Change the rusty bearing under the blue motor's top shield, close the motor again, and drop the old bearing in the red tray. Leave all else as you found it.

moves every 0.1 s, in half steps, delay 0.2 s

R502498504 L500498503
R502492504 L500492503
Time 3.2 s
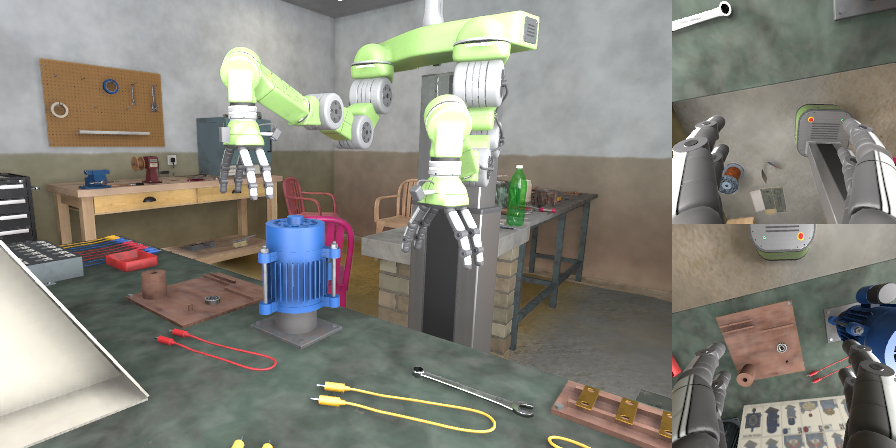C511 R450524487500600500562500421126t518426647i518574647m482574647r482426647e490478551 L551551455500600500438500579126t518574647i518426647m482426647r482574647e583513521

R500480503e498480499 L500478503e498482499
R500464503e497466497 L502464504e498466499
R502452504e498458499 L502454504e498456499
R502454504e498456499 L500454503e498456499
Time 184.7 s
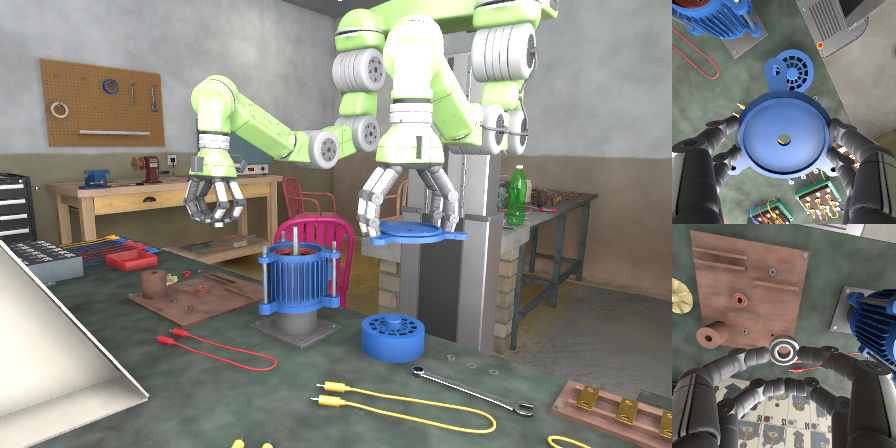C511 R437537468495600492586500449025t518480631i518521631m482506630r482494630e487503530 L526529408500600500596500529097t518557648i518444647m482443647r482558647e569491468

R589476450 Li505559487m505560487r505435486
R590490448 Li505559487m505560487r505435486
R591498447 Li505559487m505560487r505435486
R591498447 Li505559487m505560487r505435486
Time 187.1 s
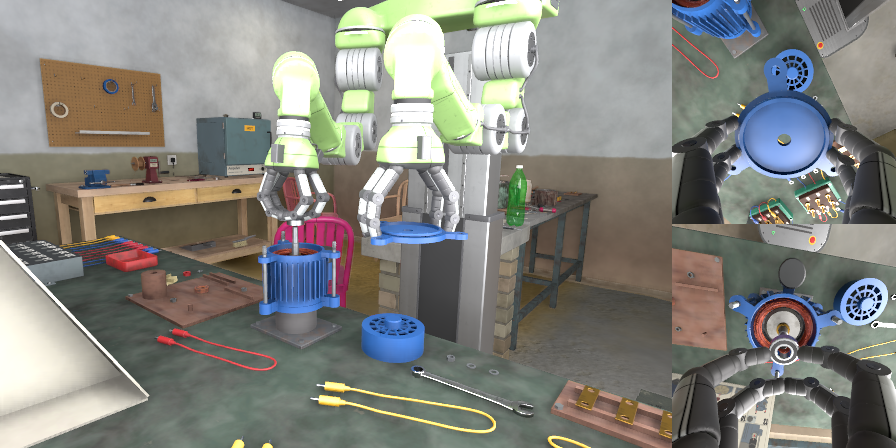C511 R479534443495600493586500449025t518480631i518521632m482506630r482494630e502500517 L526529408500600500596500529097t518557648i518444647m482443647r482558647e569491468

R499498504 Li504559487m504560487r504435486
Li504559487m504560487r504435486
Li504559487m504560487r504435486
Li504559487m504560487r504435486
R500500503 Li504559487m504560487r504435486
R499504504 Li504559487m504560487r504435486
R499508504 Li504559487m504560487r504435486
R500514506 Li504559487m504560487r504435486
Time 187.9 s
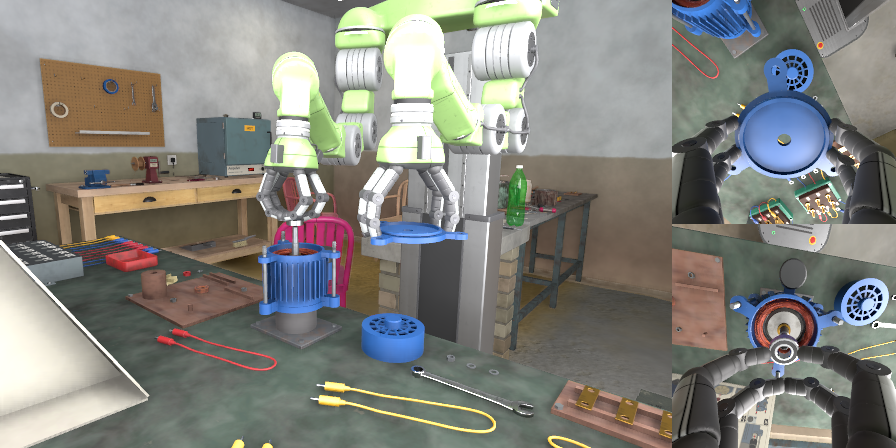C511 R478534443495600493586500449025t518480631i518521632m482506630r482494630e502500517 L526529408500600500596500529097t518557648i518444647m482443647r482558647e569491468

R502520504 Li504559487m504560487r504435486
R502526504 Li504559487m504560487r504435486
R499530504 Li504559487m504560487r504435486
R500526503 Li504559487m504560487r504435486
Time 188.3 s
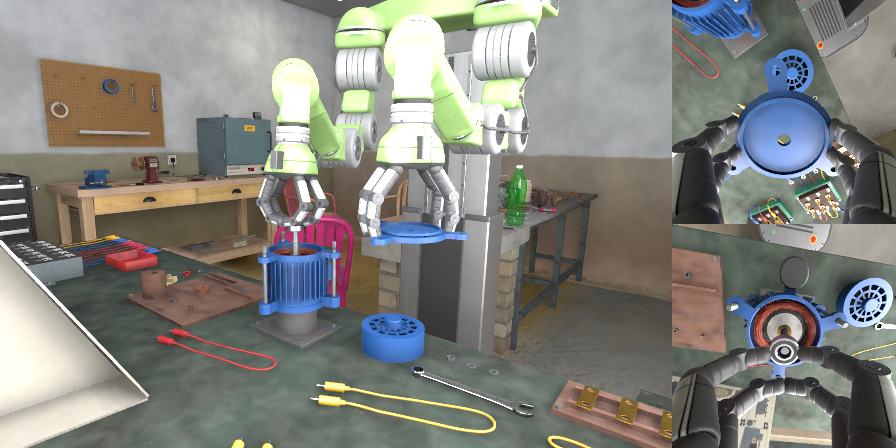C511 R478537443495600493586500449025t518480631i518521631m482506630r482494630e502502518 L526529408500600500596500529097t518557648i518444647m482443647r482558647e569491468

R500520503 Li504559487m504560487r504435486
R500514503 Li504559487m504560487r504435486
R499512504 Li504559487m504560487r504435486
R499508504 Li504559487m504560487r504435486
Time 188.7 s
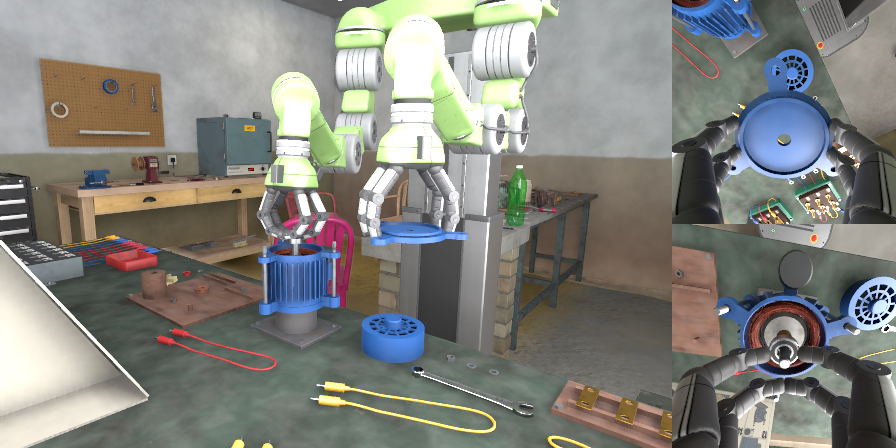C511 R478543443495600493586500449025t518480631i518521632m482506630r482494630e503505518 L526529408500600500596500529097t518557648i518444647m482443647r482558647e569491468

R500504506 Li504559487m504560487r504435486
Li504559487m504560487r504435486
R500502503 Li504559487m504560487r504435486
Lt499464497i504559487m504560487r504435486
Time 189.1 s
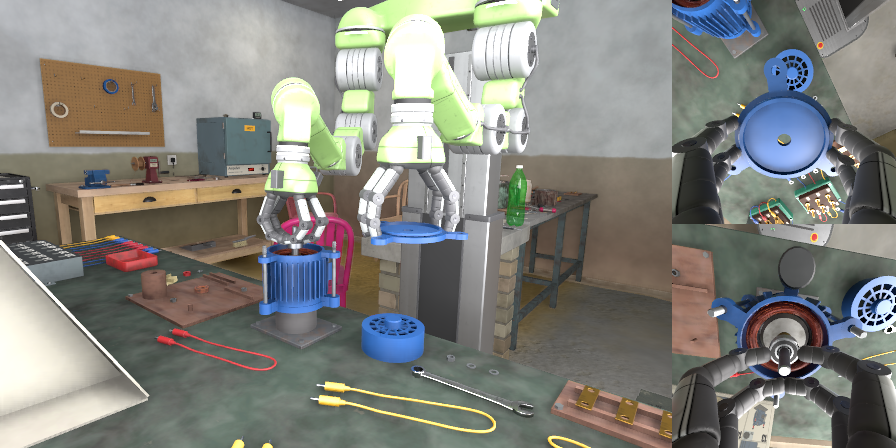C511 R478545443495600493586500449025t518480631i518521631m482506630r482494630e503506519 L526529408500600500596500529097t518557648i518444647m482443647r482558647e569491468

Li504559487m504560487r504435486
Li504559487m504560487r504435486
Li504559487m504560487r504435486
Rt500505497i500492496m500494496r500506496 Li504559487m504560487r504435486
Rt500502499i500497499m500498499r500502499 Li504559487m504560487r504435486
Rt500499500i500501500m500501500r500499500 Li504559487m504560487r504435486
Rt500498500 Li504559487m504560487r504435486
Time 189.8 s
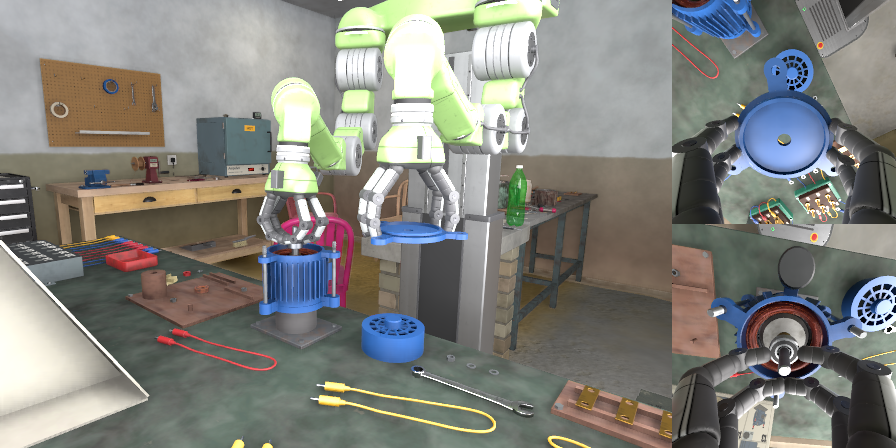C511 R478545443495600493586500449025t518480631i518521631m482506630r482494630e503506518 L526529408500600500596500529097t518557648i518444647m482443647r482558647e569491468

Rt500497500i500502500m500502500r500498500 Li504559487m504560487r504435486
R500498506t500497500i500503500m500502499r500498499 Li504559487m504560487r504435486
R500492506t500495500i500507500m500507500r500493500 Li504559487m504560487r504435486
R500488503t500492500i500511501m500518500r500482500 Li504559487m504560487r504435486
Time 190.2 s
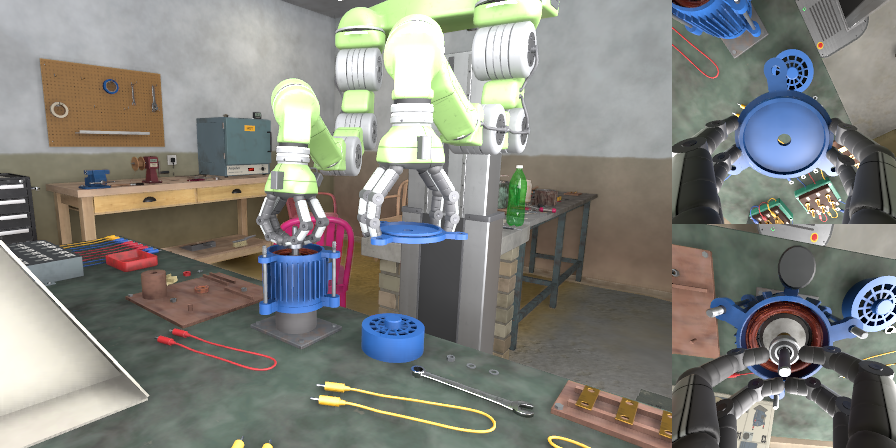C511 R478545443495600493586500449029t518478631i518523631m482508631r482492631e503506519 L526529408500600500596500529097t518557648i518444647m482443647r482558647e569491468

R502486501t500493501i500509501m500518500r500482500 Li504559487m504560487r504435486
R503488503t500497500i500504499m500514500r500486500 Li504559487m504560487r504435486
R502492504t500501500i500499499 Li504559487m504560487r504435486
Rt500502499i500496499 Li505559487m504560487r504435486
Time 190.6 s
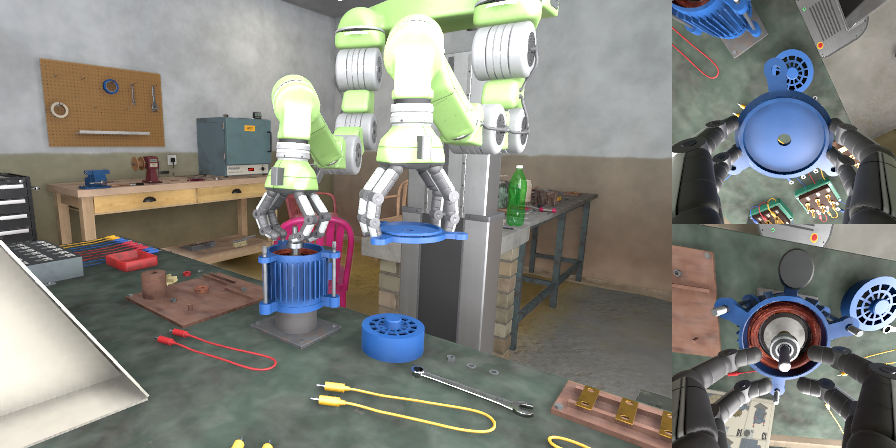C511 R479543443495600492586500449046t518470631i518532632m482523631r482477631e503505518 L526529408500600500596500529097t518557648i518444647m482443647r482558647e569491468

Ri500496499 Li505559487m505560487r504435486
Li505559487m505560487r504435486
Ri500498500 Li505559487m505560487r504435486
Rt500503500i500498500m500497500r500503500 Li505559487m505560487r504435486
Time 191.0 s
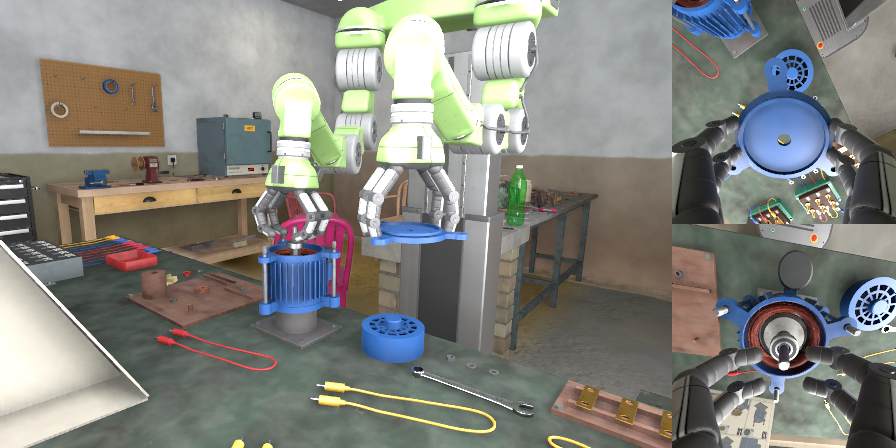C511 R479543443495600493586500449041t518472631i518529631m482527631r482473631e503505518 L526529408500600500596500529097t518557648i518444647m482443647r482558647e569491468

Rt500508500i500492500m500495500r500505500 Li505559487m505560487r504435486
Rt500510500i500490500 Li505559487m505560487r505435486
Rt500503500i500495500m500495500r500505500 Li505559487m505560487r505435486
Rt500501500i500495500m500495500r500505500 Li505559487m505560487r505435486
Rm500495500r500505500 Li505559487m505560487r505435486
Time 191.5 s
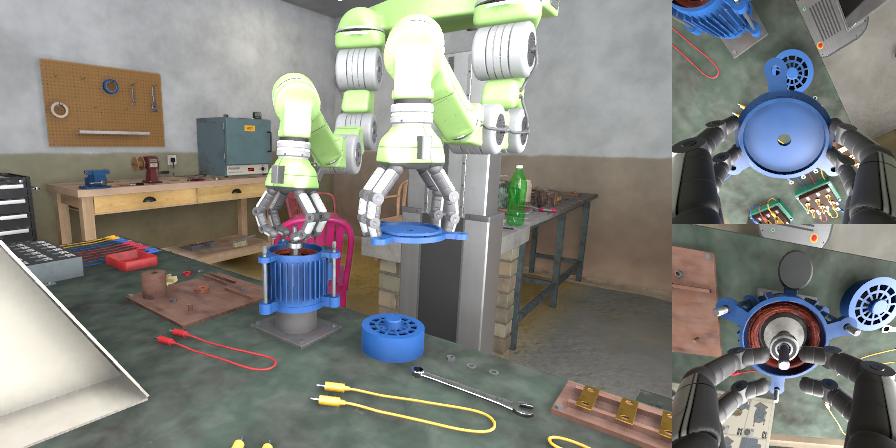C511 R479543443495600493586500449025t518480631i518521631m482523631r482477631e503505518 L526529408500600500596500529097t518557648i518444647m482443647r482558647e569491468

Rt500501500 Li505559487m505560487r505435486
R500500503t500498500i500499500m500499500r500501500 Li505559487m505560487r505435486
R500502503t500503498i500493497m500494497r500506497 Li505559487m505560487r505435486
R500506503t500502500i500500501m500499500r500501500 Li505559487m505560487r505435486
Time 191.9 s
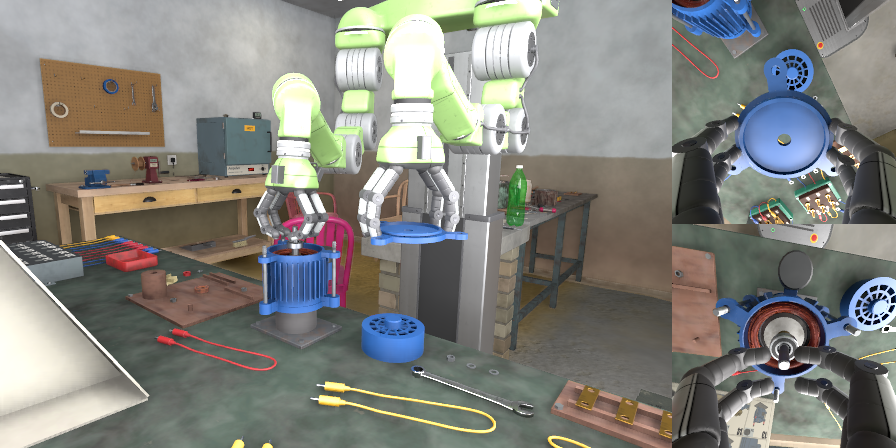C511 R479543443495600493586500449022t518480631i518518630m482518631r482482630e503505518 L526529408500600500596500529097t518557648i518444647m482443647r482558647e569491468

R500510503t500503499i500496498m500496498r500504498 Li505559487m505560487r505435486
R500514506t500501501i500503501m500502501r500498501 Li505559487m505560487r505435486
R500516506m500502501r500498501 Li505559487m505560487r505435486
R502522504 Li505559487m505560487r505435486
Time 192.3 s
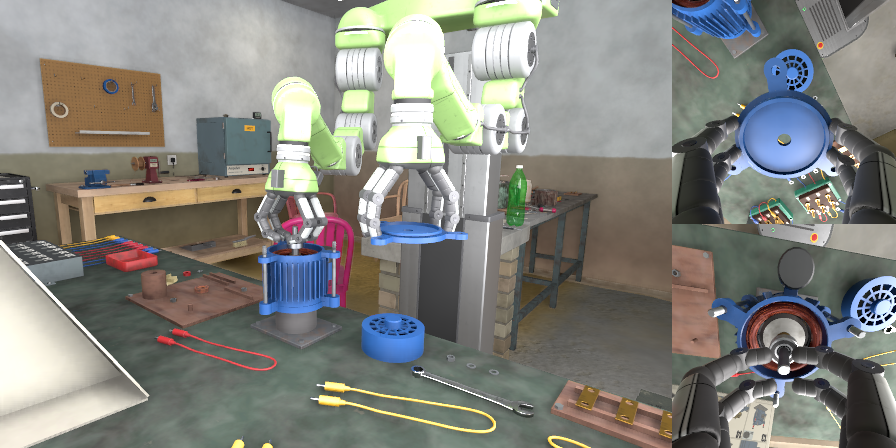C511 R479545443495600493586500449017t518482629i518515629m482515629r482485629e503506519 L526529408500600500596500529097t518557648i518444647m482443647r482558647e569491468

R502530504t500499503i500503503 Li505559487m505560487r505435486
R500534506i500504504 Lt498464497i505559487m505560487r505435486
R500542506t500498504i500505505 Li505559487m505560487r505435486
R500548506t500498505i500505506 Li505559487m505560487r505435486
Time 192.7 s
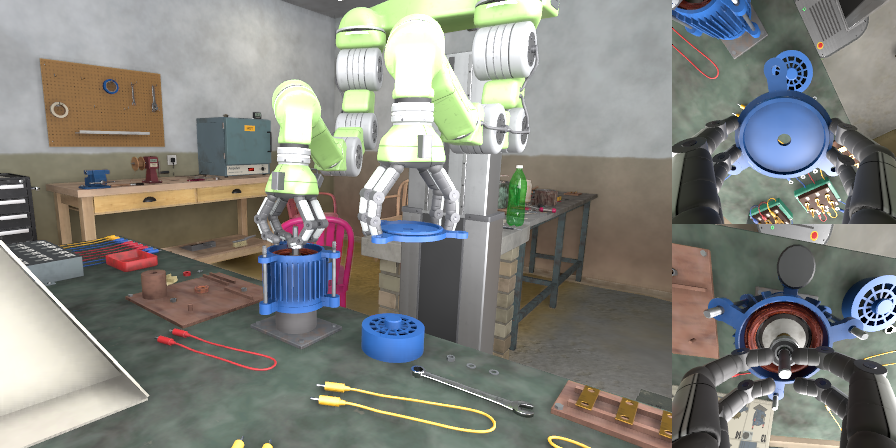C511 R479545443495600492586500449016t518484628i518515627m482517630r482483630e503507518 L527529408500600500596500529097t518557648i518444647m482443647r482558647e569491468

R500548506t500497506i500506507 Li505559487m505560487r505435486
R500546506 Li505559487m505560487r505435486
R502546507t500496507i500507508 Li505559487m505560487r505435486
R502550507t500498504i500502504m500497499r500503499 Li505559487m505560487r505435486
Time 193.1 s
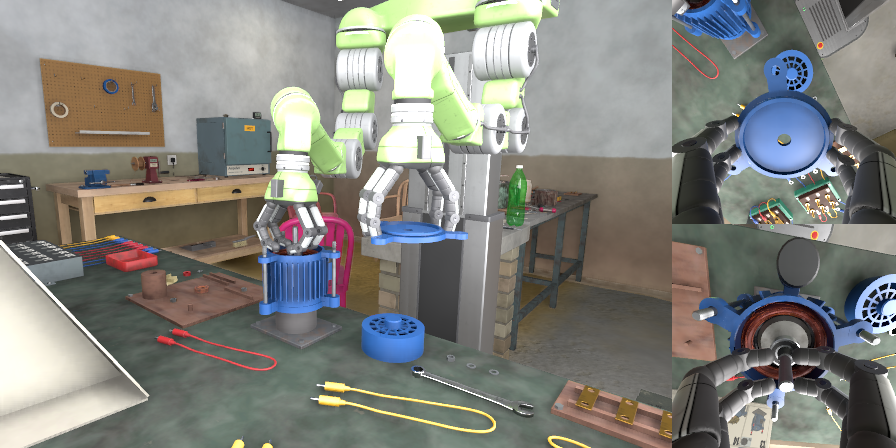C511 R478549443496600492586500449016t518484627i518516627m482517630r482483630e503508518 L527529408500600500596500529097t518557648i518444647m482443647r482558647e569491467

Rt500501502i500497501m500493497r500507497 Li505559487m505560487r505435486
R502552507t500504501i500493500m500489495r500511495 Li505559487m505560487r505435486
Rt500505502i500492500m500489495r500511495 Li505559487m505560487r505435486
Rm500493497r500507497 Li505559487m505560487r505435486
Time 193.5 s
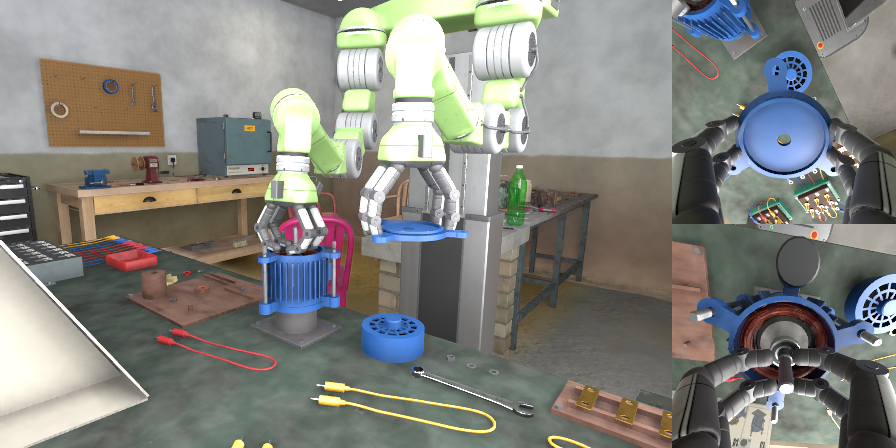C511 R478549443496600492586500449015t518484625i518515624m482514629r482486629e502508518 L527529409500600500596500529097t518557648i518444647m482443647r482558647e569491467

Ri500496504m500498500r500502500 Li505559487m505560487r505435486
R499544510t500500506i500498505m500502502r500497502 Li505559487m505560487r505435486
Rt500499506i500500505m500504502r500496502 Li505559487m505560487r505435486
Rt500498507i500501506m500505502r500495502 Li505559487m505560487r505435486
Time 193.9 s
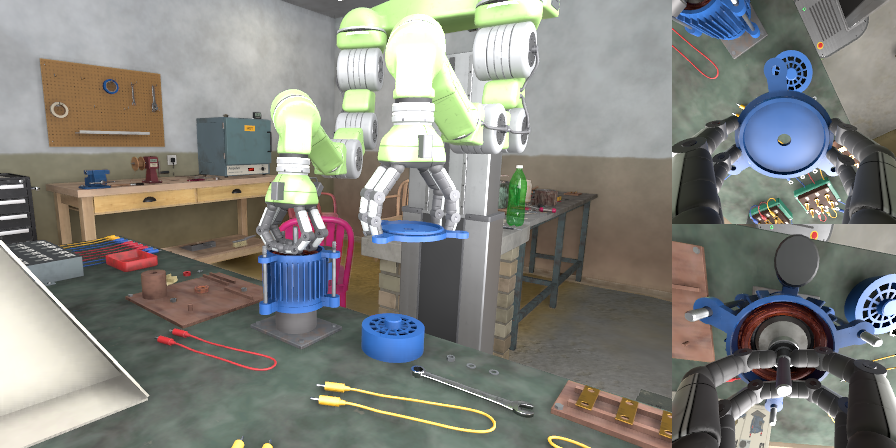C511 R479550443496600492586500449011t518487623i518513623m482507626r482493626e502508518 L527529409500600500596500529097t518557648i518444647m482443647r482558647e569491467

Rt500497507i500502506m500505502r500495502 Li505559487m505560487r505435486
Ri500503507m500504502r500496502 Li505559487m505560487r505435486
R501540508m500503502r500497502 Li505559487m505560487r505435486
R501536508t500496507i500504507m500503501r500498501 Li505559487m505560487r505435486
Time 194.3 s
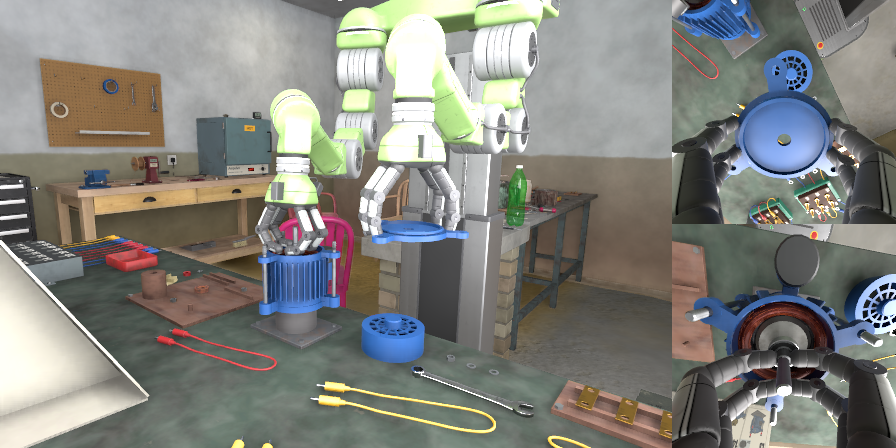C511 R479550443496600492586500449011t518487623i518513623m482512629r482488629e502508518 L527529409500600500596500529097t518557648i518444647m482443647r482558647e569491467

R501524508 Li505559487m505560487r505435486
R501512508t500496507r500499500 Li505559487m505560487r505435486
R501500508r500499500 Li505559487m505560487r505435486
R499488507 Li505559487m505560487r505435486
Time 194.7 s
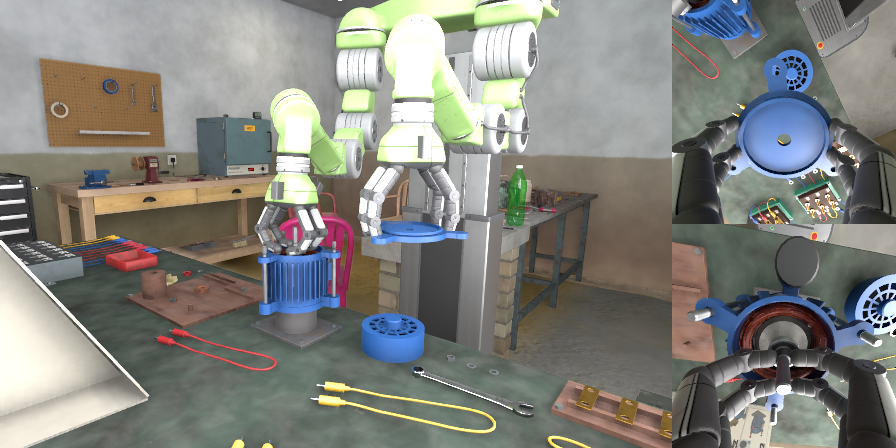C511 R479549443496600493586500449011t518487624i518513624m482515630r482486630e502508518 L527529408500600500596500529097t518557648i518444647m482443647r482558647e569491467

R502482507t500498503m500499500 Li505559487m505560487r505435486
R502478507t500499501m500502500r500498500 Li505559487m505560487r505435486
R502484507t500499501i500501501m500503501r500497501 Li505559487m505560487r505435486
R502492504 Li505559487m505560487r505435486
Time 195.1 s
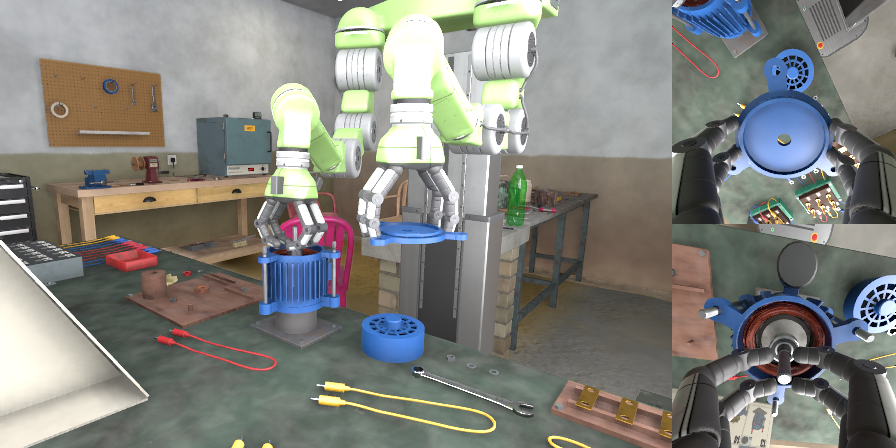C511 R479546443496600493586500449018t518483630i518517630m482515630r482485630e503507519 L526529408500600500596500529097t518557648i518444647m482443647r482558647e569491468

Li505559487m505560487r505435486
Li505559487m505560487r505435486
Li505559487m505560487r505435486
Li505559487m505560487r505435486
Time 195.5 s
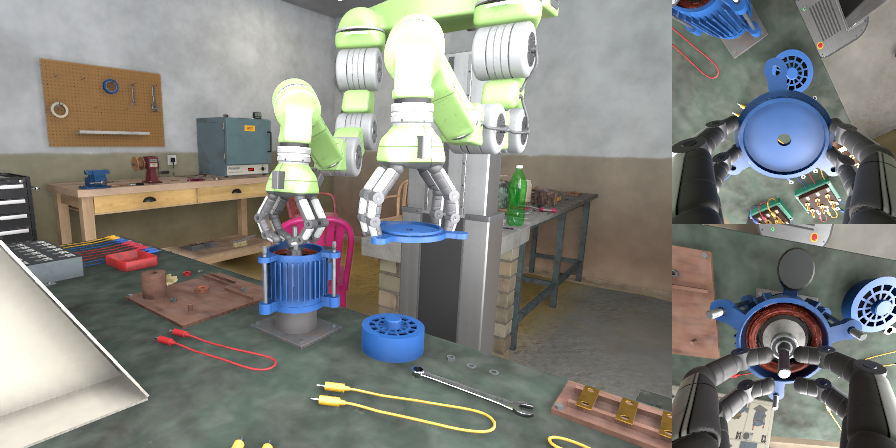C511 R479545444495600493586500449019t518482631i518517631m482518631r482482631e503507519 L526529408500600500596500529097t518557648i518444647m482443647r482558647e569491468

Li505559487m505560487r505435486
Li505559487m505560487r505435486
Rt500502500i500498500m500498500r500502500 Li505559487m505560487r505435486
R499496504t500503499i500497499m500496499r500504499 Li505559487m505560487r505435486
R499492504t500502500i500499500m500498500r500502500 Li505559487m505560487r505435486
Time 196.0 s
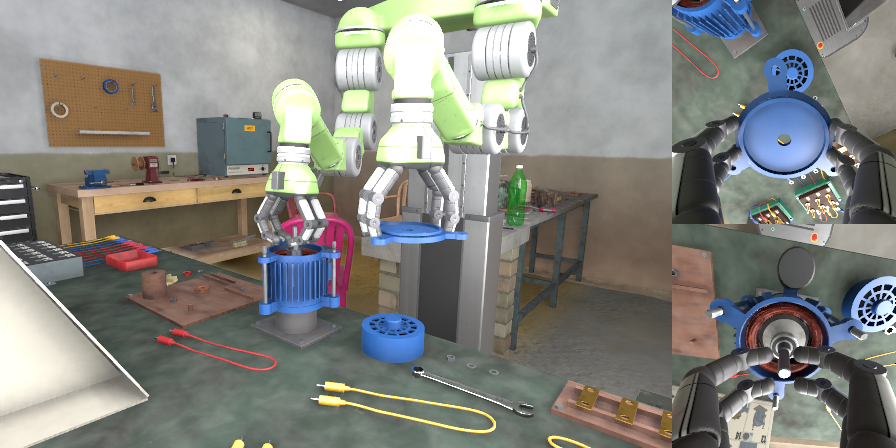C511 R479545443495600493586500449019t518482631i518517631m482518631r482482631e503507519 L526529408500600500596500529097t518557648i518444647m482443647r482558647e569491468

R500480503500498500500 L496492507i505559487m505560487r505435486
R500466503500494500500 L488490514i505559487m505560487r505435486
R494446513500486500500 L471488528i505559487m505560487r505435486
R485434527500476500500 L453488544i505559487m505560487r505435486
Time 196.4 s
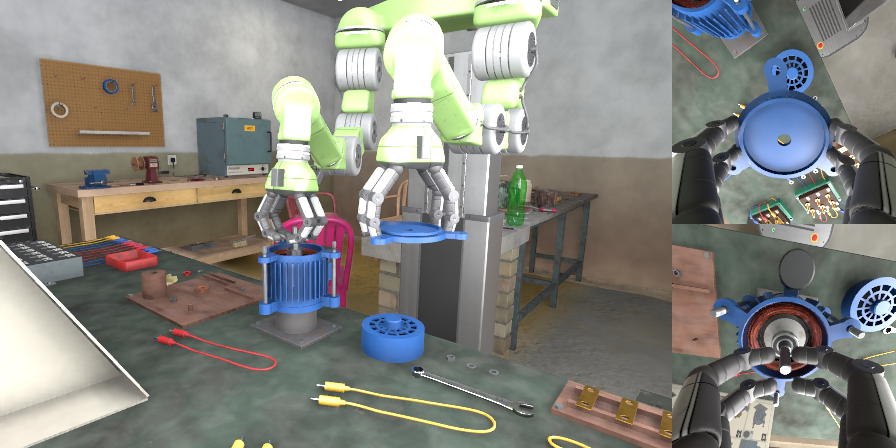C511 R479543443495600493586500450015t518485630i518516630m482515631r482485631e503506518 L526529408500600500596500529097t518557648i518444647m482443647r482558647e569491468

R465452552500460500500 L438490560i505559487m505560487r505435486
R447478579500446500500 L428490565i505559487m505560487r505435486
R438494592501442498500 L424492569i505559487m505560487r505435486
R437500594501444498500 L424494569i505559487m505560487r505435486e467498514
